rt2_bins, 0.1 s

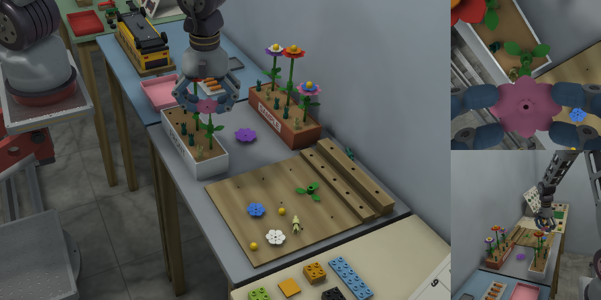R 589 -368 188, 0 0 -100, 86 -51 0, 39, tips 18 -28 130, 18 27 130, -18 27 130, -18 -27 130. Base. Camera 282 -1105 734, 33 69 -64, 90 -43 0

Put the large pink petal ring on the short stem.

0 129 130 127 128 128 128 205 128 128 128 128 128 128 128 128 128 128 128 128 128 128 128
